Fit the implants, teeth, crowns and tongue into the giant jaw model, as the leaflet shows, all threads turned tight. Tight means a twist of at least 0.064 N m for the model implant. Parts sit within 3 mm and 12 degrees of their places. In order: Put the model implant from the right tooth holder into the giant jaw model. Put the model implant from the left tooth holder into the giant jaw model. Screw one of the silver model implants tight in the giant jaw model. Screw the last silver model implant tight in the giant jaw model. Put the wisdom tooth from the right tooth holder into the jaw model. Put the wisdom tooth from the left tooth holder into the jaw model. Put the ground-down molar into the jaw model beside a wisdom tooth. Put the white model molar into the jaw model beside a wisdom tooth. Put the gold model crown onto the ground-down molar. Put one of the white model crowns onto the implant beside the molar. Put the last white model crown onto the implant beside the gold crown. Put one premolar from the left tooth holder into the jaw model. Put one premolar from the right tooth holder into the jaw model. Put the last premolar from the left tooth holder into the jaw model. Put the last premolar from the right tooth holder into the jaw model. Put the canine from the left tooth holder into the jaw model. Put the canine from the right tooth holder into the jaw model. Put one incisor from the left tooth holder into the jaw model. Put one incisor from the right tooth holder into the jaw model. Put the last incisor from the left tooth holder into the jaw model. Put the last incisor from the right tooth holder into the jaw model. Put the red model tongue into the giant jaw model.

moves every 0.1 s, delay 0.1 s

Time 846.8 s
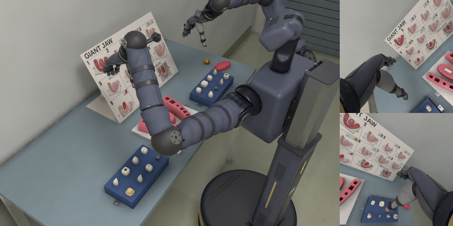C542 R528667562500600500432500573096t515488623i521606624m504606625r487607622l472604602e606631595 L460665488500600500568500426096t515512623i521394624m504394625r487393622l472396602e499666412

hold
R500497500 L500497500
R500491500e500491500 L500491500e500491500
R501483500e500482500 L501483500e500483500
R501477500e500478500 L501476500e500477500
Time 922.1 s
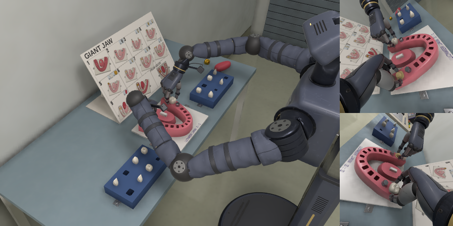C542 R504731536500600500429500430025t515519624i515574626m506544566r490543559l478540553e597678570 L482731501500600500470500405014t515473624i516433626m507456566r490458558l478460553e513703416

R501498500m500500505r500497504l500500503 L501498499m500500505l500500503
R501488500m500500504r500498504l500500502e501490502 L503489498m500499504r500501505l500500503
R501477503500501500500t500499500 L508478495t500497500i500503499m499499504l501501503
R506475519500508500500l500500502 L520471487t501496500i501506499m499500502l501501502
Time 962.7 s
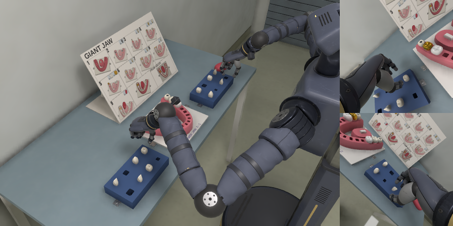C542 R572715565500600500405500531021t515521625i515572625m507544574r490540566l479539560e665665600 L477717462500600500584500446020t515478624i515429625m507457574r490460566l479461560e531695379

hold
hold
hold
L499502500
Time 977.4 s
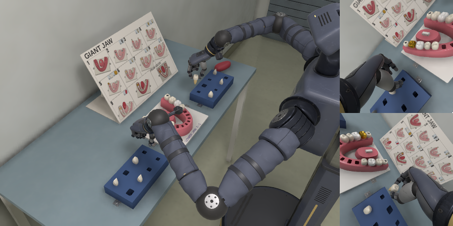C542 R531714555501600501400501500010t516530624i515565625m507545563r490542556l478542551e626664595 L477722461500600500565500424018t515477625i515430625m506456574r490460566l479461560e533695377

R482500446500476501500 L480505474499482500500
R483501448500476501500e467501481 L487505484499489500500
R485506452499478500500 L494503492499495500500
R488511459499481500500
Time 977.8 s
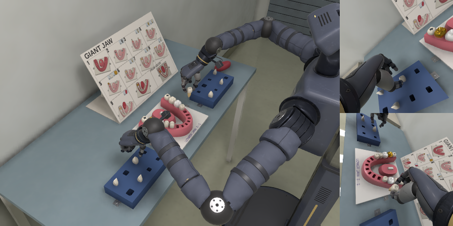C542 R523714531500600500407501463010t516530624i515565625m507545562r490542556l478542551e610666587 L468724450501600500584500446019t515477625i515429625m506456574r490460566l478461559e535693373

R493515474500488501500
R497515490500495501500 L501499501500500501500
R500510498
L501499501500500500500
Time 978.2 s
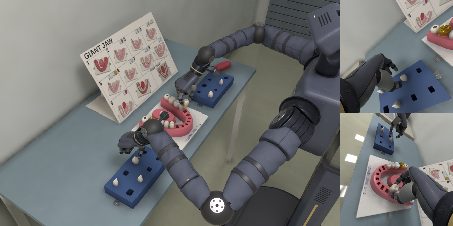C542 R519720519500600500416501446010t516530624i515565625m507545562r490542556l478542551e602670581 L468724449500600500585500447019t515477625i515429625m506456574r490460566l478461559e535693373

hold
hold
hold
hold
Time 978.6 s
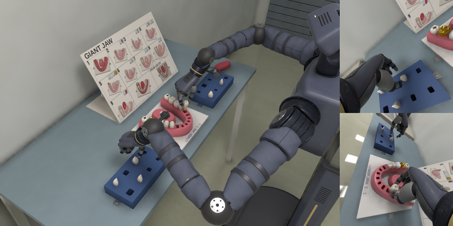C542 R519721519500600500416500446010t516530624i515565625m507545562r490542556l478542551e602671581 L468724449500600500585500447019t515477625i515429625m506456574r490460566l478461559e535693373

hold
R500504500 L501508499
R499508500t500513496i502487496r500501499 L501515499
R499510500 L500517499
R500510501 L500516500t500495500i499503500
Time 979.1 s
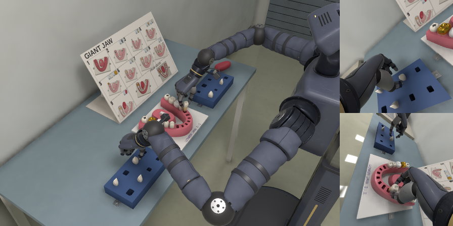C542 R519723519500600500416500446010t515530624i515565625m507545562r490542556l478542551e602672581 L468727449500600500585500447019t515477625i515429625m506456574r490460566l478461559e536693372

R501511501 L501515500t500494500
R501513500t501512497 L501512500t500494500i500504500
R501513500 L500508500t500495500i500505500
R500512500t501509498i502491498 Lt500495500
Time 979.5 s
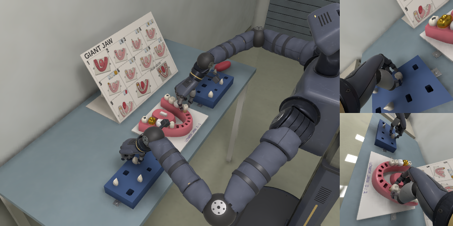C542 R519728519500600500416500446010t515529624i515565625m507545562r490543556l478542551e603674581 L468733449500600500585500447012t515471625i515432625m506456574r490460566l478461559e537695372

R500507500t500503499i500497499 Lt500497500i500505500
Rt500499500i500501500 Lt500497499i500503500
Rt500498500i500502500 Lt500491497i501508498m500500499r500500498l501500499
Rt500497500i500503500 Lt501486496i502512496m500500497r500500497l501500497
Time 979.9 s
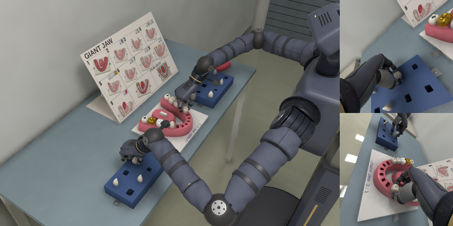C542 R519731519500600500416500446012t514528624i515566625m507545562r490543556l478542551e603676580 L468734449500600500585500447009t515470625i515435626m506456574r490460566l478461559e537696372

Rt500496500i500504500 Lt501485495i502514495r500500497
Rt500496500i500503500m500500501r500500501l500500501 Lt501484495m500500497r500500497l501500497
R500498500i500502500m500499505r500499504l501498503 L500498500t502484495m500500497r500500497
R500488500t501498500i500501500m500498507r500497505l500499503e499490501 L500489500i502514496m500500497r500500497l500500498
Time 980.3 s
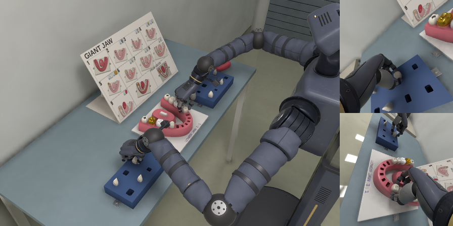C542 R519731519500600500416500446018t514524624i515570625m507545563r490543556l478542551e603676580 L468734449500600500585500447007t515468624i515436625m507456571r490460563l479461556e537696372

R501477502500501500500t501501500m500499510r500498509l501498507 L500476500m500500497r500500497l500500498
R510474510500510500500t500500501m500500506r500499504l500499503 L502462501
R520477519500520500500i500499500m500500503r500500502l500500502 L506456505500503500500m500500497r500499497l500499498
R526487526500526500500m500500501r500500502l500500502 L521465516500512500500
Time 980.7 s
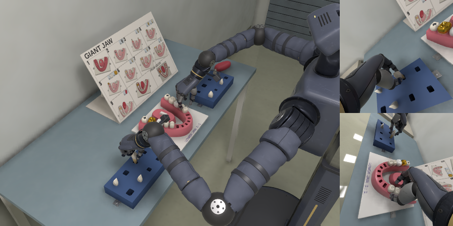C542 R521724521500600500413500451019t515523624i515571625m507543573r490540564l479539558e604671583 L468725449500600500585500447007t515468624i515436625m507456567r490460559l479461554e535693372

R528497528500528500500 L536480528500520500500m500500497
R528502528500529500500 L543492533500523500500m500499498r499499499l500499499
R528503528500530499500 L545500535500524500500
R529504528500530499500e522499511 L544503535500525499500
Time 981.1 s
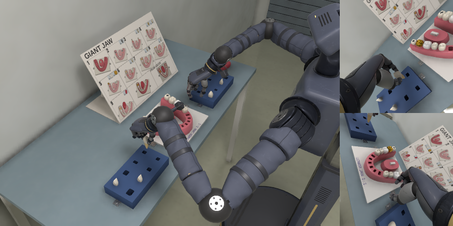C542 R533720533499600500400499491019t515523625i515570625m507543574r490540566l478539559e616669591 L482714459500600500568500427007t515468624i515436625m507456564r490459557l479460552e533692374

R528504528500529499500 L543504537500525499500t502485496m500500499r500498499l500499499
R526504527500527499500 L540504540500525500500
R524505524501524499500 L536505542500525500500
R517505518501518499500 L526506543501522499500
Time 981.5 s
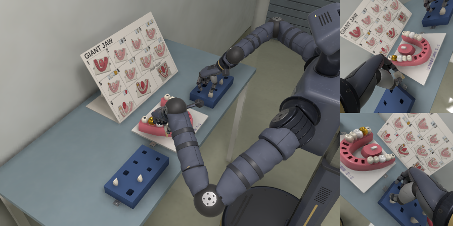C542 R545722545500600499406500535019t515523625i515570625m507543574r490540566l478539560e626669595 L501716476499600500536500407007t515468624i515436625m507455563r490457556l478458551e530697383

R511505511500512499500 L516507541501518499500
R505504505500506499500 L509507531500513500500
L505507520500508500500
L502504509
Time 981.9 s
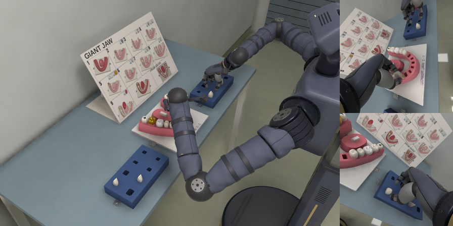C542 R550724551500600500415500553019t515523625i515570625m507543574r490540566l478539560e629671596 L509719493500600500508500400007t515468625i515436625m507455562r490457556l478458551e525703398

L500501502501501500500
hold
hold
hold
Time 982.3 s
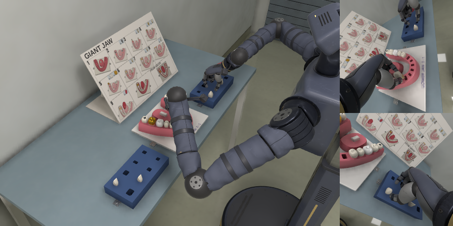C542 R550724551500600500415500552019t515523625i515570625m507543574r490540566l478539560e629671596 L510720495500600500505500400007t515468625i515436625m507455562r490457556l478458551e525704401

hold
hold
R501507500 L500504499
R501515500 L500508499
R501518500e501507500 L500511499
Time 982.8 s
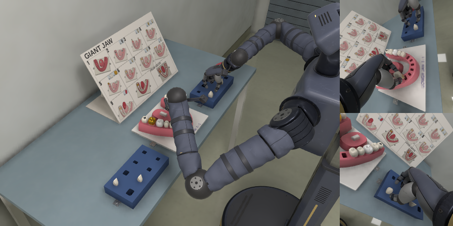C542 R551726551501600500415500552019t515523625i515570625m507543574r490540566l478539560e629672596 L510721495500600500505500400007t515468625i515436625m507455562r490457556l478458551e525704400

R501517500t500506499i500497500e500507499 L500512500
R500515500t500507499i500496500e499505499 L500513500
R500513500i500496500e500507499 L501514500
R500507499t500504500i500496500e500503500 L501515499
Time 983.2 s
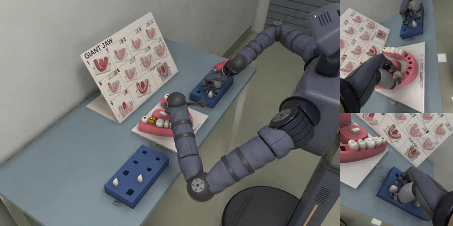C542 R551733551501600500415500552012t515528624i515567625m507543574r490540566l478539560e629675595 L510727495500600500505500400007t515468625i515436625m507455562r490457556l478458551e527706399

Ri500496500e500501500 L500514499t501489497i502511497
R500500500t500498500i500496500 L500508500t500496499i500504499
Rt501500500i500499500 L500502500500499500500t500501500i500499500
Rt501507498i501495498m499500499r500500499l501500499 Lt500502500i500498500
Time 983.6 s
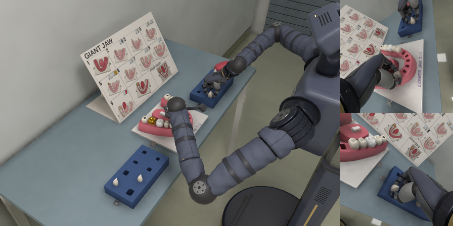C542 R551734551500600500415500552010t515529624i515564625m507543574r490540566l478539560e629676595 L510731495500600500505500400008t515469625i515435625m507455562r490457556l478458551e528708398

Rt501513497i501491497m500500497r500500497l501500497 Lt500503500i500497500
Rt501515496i502488496 Lt500504500i500496500
Rt501513496m500500497r500500497l501500497 Lt500507500i500495500m500501505r500502504l500502504
Rt501513496m500500497r500500497 Lt500505500i500498500m500501506r500501504l500501503
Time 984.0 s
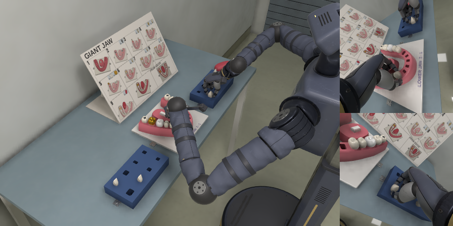C542 R551734551501600500415501552007t515531624i516563625m507544571r490540563l479539557e629676595 L510731495500600500506500400014t515473625i515431626m507455563r490457556l478458551e529708398

R500500500m500500497r500500497l500500498 Lm499500507r500502507l501502505
Rm500500497r500500497l500500498 L500498500m499500506l501500503
L500490500m500500505r500501505l500500503
Rm500500497r500501497l500501498 L500482500t500495500i500505500m500500504r500500503l500501504
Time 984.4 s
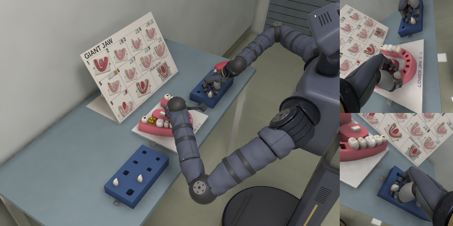C542 R551734551501600500415500552007t515532624i516563625m507544567r490540560l479539554e629676595 L510730495500600500506500400018t515477625i515429626m506456571r490460564l479460556e528708398

L500481500t500495499i500504499m500500502l501501503
Rm500500497l500501498 L500484500t501490498i501509498m500500499r500500499l501500500
L500490500t500497499i500503499m500500501r499500500l501500500
Rm500501498r500501499l500501499 Lt500495499i500506499m500500499r500500499l500500499
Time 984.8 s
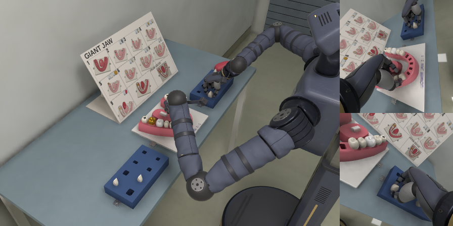C542 R551734551501600500415500552007t515532624i516563625m507544564r490541557l478541552e629676595 L510723495500600500506500400007t515469623i516436624m506456573r490460565l479461559e526705399

Lt499503501i499498501m500500501r500500501l500500501
Lt500499500i500501500r501500500
Rr499502499 Lt500504501i500497501r500500501
Le503509507
Le508520514
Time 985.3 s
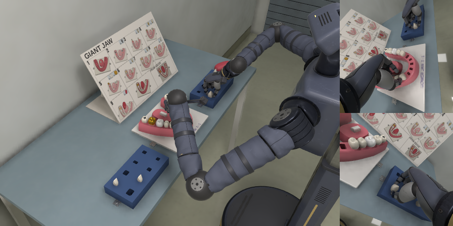C542 R551734551501600500415500552007t515532624i516563625m507545562r490542556l478542551e629676595 L510723495500600500506500400009t515470624i516436625m506457574r490460566l479461560e526705400

Lt500501500e511524518
Le512523519
Le512520519
hold
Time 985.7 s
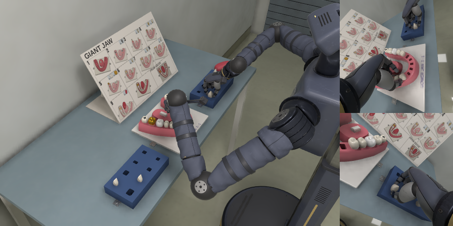C542 R551734551501600500415500552007t515532624i516563625m507545562r490543556l478542551e629676595 L510723495500600501506501400011t515472624i516435625m506457574r490460566l479461560e531715406

L500500500499500500500
L500500500
hold
hold
R500488500 L495495490500496500500t500503500i499497500
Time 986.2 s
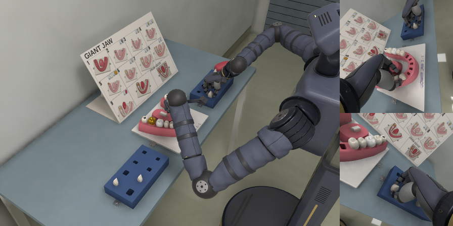C542 R551734551501600500415500552007t515532624i516563625m507545562r490543556l478542551e629676595 L510723495500600500506500400011t515472624i516435625m506457574r490460566l479461560e532717409

R500475500 L488492478500491500500e502499485
R500461497500499500500 L481494464500486500500
R498455492500496500500e497476501 L476498453500482500500i500499500
R492466476500486500500e488479497 L473500448500479500500
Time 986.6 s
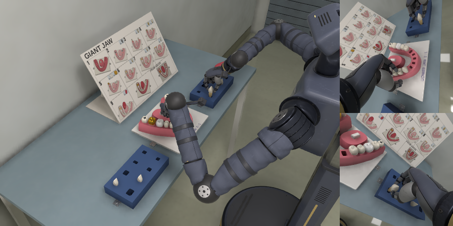C542 R551724550500600500415500552007t515532624i516563625m507545562r490543556l478542551e629671596 L505721486500600500519500402015t515475624i515433625m506456574r490460566l479461560e533717402

R486483458500476500500 L471502446500478500500
R480497453500472500500 L470503446500478500500
R476503455500471500500 L470502446500478500500
R471506460500470500500e472503485 L472502445499478500500e520494474
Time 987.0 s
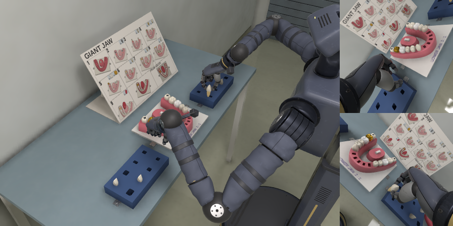C542 R545715535500600500403500523007t515532624i516563625m507545562r490543556l478542551e620666593 L492721462500600501550501413015t515475624i515432625m506456574r490460566l479461560e540714384

R465506465499471501500e472503483 L472502446499478501500
R462507471499473501500e473504482 L473503449499479500500
R464507477500476501500e476504483 L476504454499481500500
R472507485500482501500 L482504466499486500500
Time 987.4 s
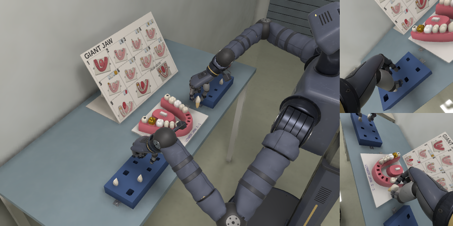C542 R530717519500600500402500480007t515532624i516563625m507545562r490543556l478542551e607667585 L480722438500600501575500434015t515475624i515432625m506456574r490460566l479461560e548712374

R482506491499488500500 L489505479499491500500
R492503496 L495502491
R498502500500499501500 L499500498
R500501501500500501500 L500500500500499500500
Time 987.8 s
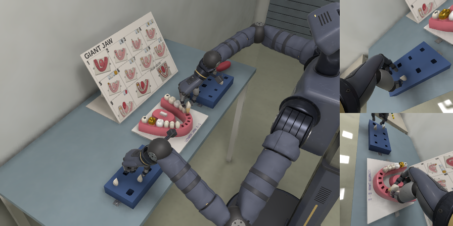C542 R522720514501600500408501461007t515532624i516563625m507545562r490543556l478542551e601669580 L474724428500600500584500446015t515475624i515432625m506456574r490460566l479461560e550712372

hold
hold
hold
L501499501
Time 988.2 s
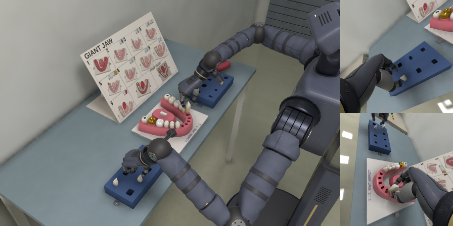C542 R521720514500600500408500461007t515532624i516563625m507545562r490543556l478542551e601669580 L474724427500600500585500447015t515475624i515432625m506456574r490460566l479461560e550712372

hold
hold
hold
R501504500 L500508500
R502509500 L501515499
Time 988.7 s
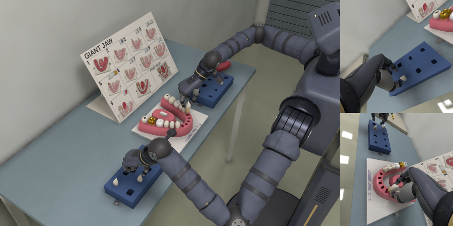C542 R521720514500600500408500461007t515532624i516563625m507545562r490543556l478542551e601669580 L474723428500600500585500447015t515475624i515432625m506456574r490460566l479461560e550712372

R501511500 L501517499
R500511500 L500516500t500496500i500504500
R500513500 L500515500t500495500i500505500
R500515500 L500513500i500505500
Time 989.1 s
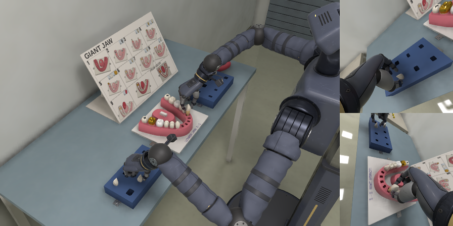C542 R522724514500600500408500461007t515532624i516563625m507545562r490543556l478542551e602672580 L474730427500600500585500447014t515474624i515433625m506456574r490460566l479461560e553715372

R500515500 L500508500t500496500i500505500
R500514500t501509498i501491498 Lt500497500i501505500
R501508500500499500500t500503499i500497499 Lt500499500i501505500
Rt500499500i500501500 L501500500t500497499i500504499
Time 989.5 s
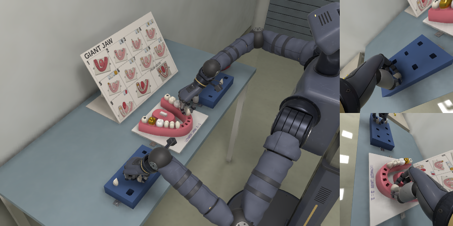C542 R522731514500600500408500461008t515532624i516564625m507545562r490543556l478542551e602675580 L474734427500600500585500447006t515469624i515439626m506457574r490460566l479461560e555716373

Rt500498500i500502500 Lt501491498i501508497m500500497r500500497l500500498
Rt500497500i500503500 Lt501486496i502513495
Rt500496500i500503500 Lm500500497r500500497l501500497
Rt500496500m500500501r500500501l500500501 Lt501485495i502513495m500500497r500500497
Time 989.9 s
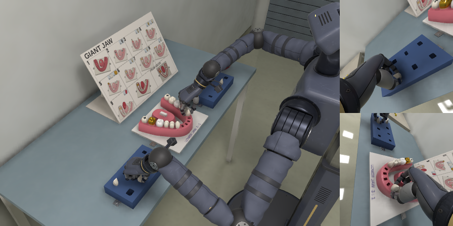C542 R522731514500600500408500460011t515529624i515566625m507545562r490543556l478542551e602676580 L474734427500600500585500447005t515468624i516441625m506456572r490460564l479461558e555716373

Rt500496500i500502500m500499506r500498504l501498503 Lm500500497r500500497l501499498
R500498500r500499503l501498505 L500498500t502486496m500500497r500500497l500500498
R500486500m500500506r500499506l500499503 L500488500
R500473502m500500506r500500504l500500502e500482503 L500475500m500500497r500499497l500500498
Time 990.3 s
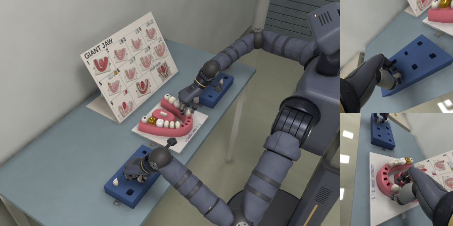C542 R522731514500600500408500460017t515525624i515569625m507544567r490541559l479540554e602676580 L474734427500600500585500447004t515468624i516441625m507456569r490460561l479460555e555716373

R503462511500504500500i499501500r500500503l500500502 L500462500500501501500
R507460522500508500500t500501500i499499500m499500504r500499504l501499504 L502453502m500500497r500499498l500499498
R513476539500514500500t500504500i500497500m499500501r500499503 L510455513500503500500
R519496554500519499500t500501500i500498500m500500501 L520464525500507500500m500499498r500499498l500499498
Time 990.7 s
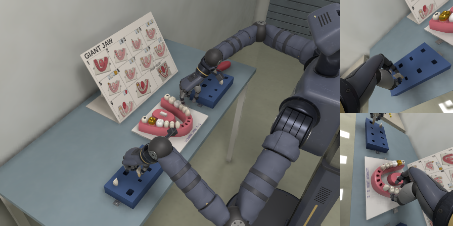C542 R523716519500600500406500466017t515524624i515570625m506543573r490541564l478539558e605667583 L474719428499600500584501447004t515468624i516441625m507456565r490459558l479460553e549710371

R527505558500522500500t501503500i501496500e541499524 L529479536500510500500
R534506555500523500500t500499500i500501500e546498523 L534493542500512499500
R539505550500523500500i500501500e547500519 L537501544500513499500m500500499r499498499l500499500
R542505547500523499500e549502516 L537503544500513500500e491508517
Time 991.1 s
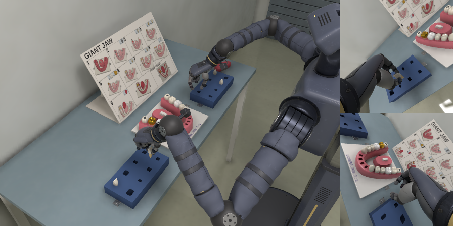C542 R535716543499600500400499497013t515527624i516567625m506543574r490540566l479539560e623666594 L486709442500600500576500435005t515468624i516441625m507455564r490458556l478459551e543706374

R544505546500523499500e550502513 L536503545501513500500e489510522
R544505545500523500500e550501509 L535503546501513500500e487509526
R542506542501522500500e548500505 L533504547500513500500e486509531
R538509538501519499500 L531505548500513499500e485510537
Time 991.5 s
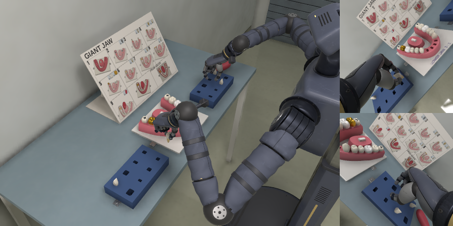C542 R554718563499600499405499533015t515526624i515568625m506543574r490540566l479539560e646667600 L502710462499600500562501421005t515468624i516441625m507455563r490457556l478458551e538710383

R527512527500513499500 L525505551501513499500e486510542
R515513515500508499500 L518507552501513500500e488510544
R506509506 L511513548500511500500
L507518540500508500500
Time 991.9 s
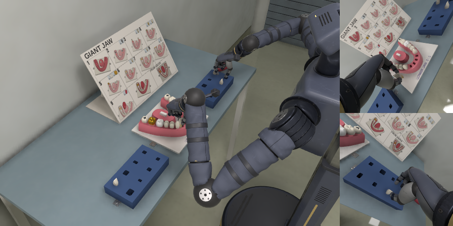C542 R566723576499600500415500552015t515526624i515568625m506543574r490540566l479539560e660668600 L514712485500600500545500411005t515468624i516441625m507455563r490457556l478458551e532714401

L503519524501505500500
L501518509
L500511501
L500504499
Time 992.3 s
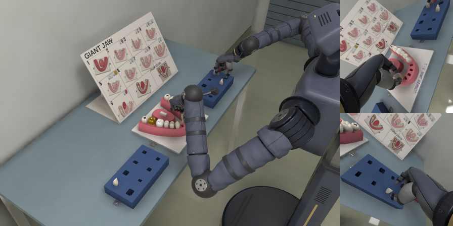C542 R567724576500600500415500553015t515526624i515568625m506543574r490540566l479539560e660668600 L515720497500600500537500407005t515468624i516441625m507455563r490457556l478458551e532718409

hold
hold
hold
hold
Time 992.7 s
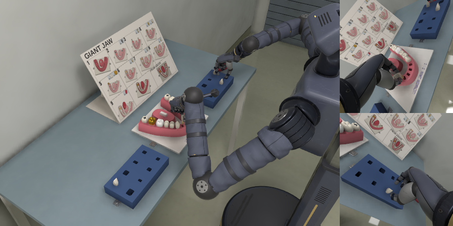C542 R567724576500600500415500553015t515526624i515568625m506543574r490540566l479539560e660668600 L515722496500600500537500407005t515468624i516441625m507455563r490457556l478458551e533718409

hold
R500507500 L500504500
R500515500 L499508500500501500500
R500518500 L499509500
R500516500t500503500i500497500 L500509500
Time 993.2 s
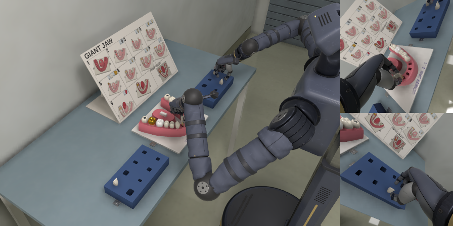C542 R567728576500600500415500553015t515526624i515568625m506543574r490540566l479539560e660670600 L515724496500600500537500407005t515468624i516441625m507455563r490457556l478458551e533719408

R501515500t500504500i500496500 L501510500t503485496i502513496
R501513499i500496500 L501512499
R500507499t500503500i500496500 L500512500
Rt500503500i500496500 L500511500t502490497i502511497
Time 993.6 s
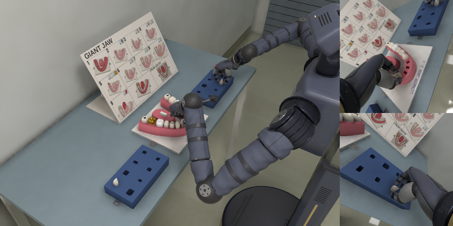C542 R567734576500600500415500553010t515529624i516565625m506543574r490540566l479539560e659672600 L515729496500600500536500407004t516467624i516440626m507455563r490457556l478458551e535720406

Ri500496500 L500507500t500497499i500504499
Rt500503500i500495500 L500502500500499500500t500501500i500499500
Rt500499500i500499500 Lt500502500i500498500
Rt501505499i501495498m500500499r500500499l500500499 Lt500503500i500497500
